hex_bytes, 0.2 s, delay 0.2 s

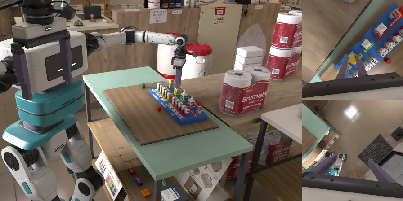R -258 330 720, 0 100 0, -49 0 -87, 128. L 175 693 1563, 0 100 0, -27 0 -96, 25. Base. Camera 788, 1 45 89, 100 -3 0

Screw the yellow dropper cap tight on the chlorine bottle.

8008008008008008000007FE8017F580B7FEDADD5F800800800
